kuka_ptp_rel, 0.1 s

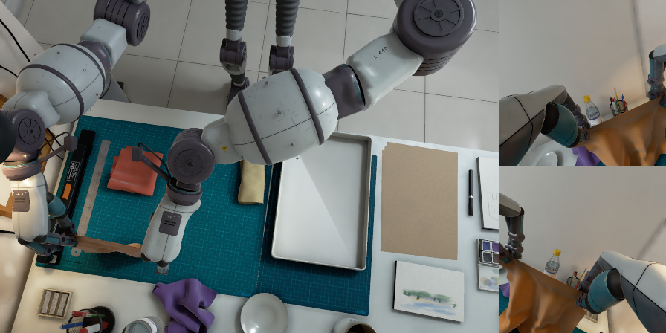R joints 50 14 4 83 28 -67 -5, 895 -312 234, 26 21 -94, 96 3 28, 0, tips 21 48 154, 31 63 155, 6 60 154. L joints 98 17 -99 78 32 -51 90, 899 -111 246, 26 -20 -94, -96 0 -26, 0, tips 23 -47 154, 30 -64 155, 6 -59 154. Torso joints 528. Base. Camera 924 78 1038, -29 -3 -96, -14 99 1

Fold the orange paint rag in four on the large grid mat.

R: PTP_REL {A1 -1.36, A2 -0.21, A3 0.43, A4 1.00, A5 0.57, A6 2.62, A7 -1.09}
L: PTP_REL {A1 -0.48, A2 0.35, A3 -0.46, A4 1.07, A5 -4.17, A6 -0.47, A7 2.86}
L: GRIP(0.3)
